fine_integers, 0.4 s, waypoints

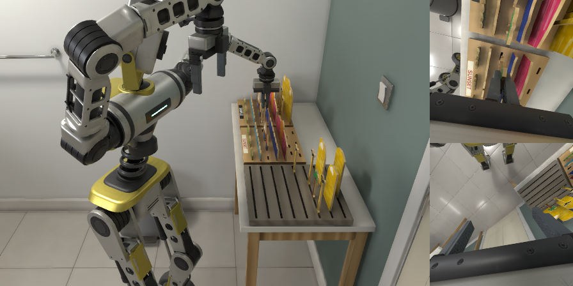R 279 1 558, 0 0 -100, 0 100 0, 110. L 173 682 158, 0 0 -100, 88 48 0, 6. Base. Camera 711 -759 927, -41 74 -54, 88 48 -1
27906,108,55807,3,-31413,-10,11000,17316,68153,15847,16052,26982,-23,583,0,0,0

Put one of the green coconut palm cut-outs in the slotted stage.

27905,82,55805,5,-31413,-4,11000,17100,68309,13742,16054,26996,34,32,0,0,-4
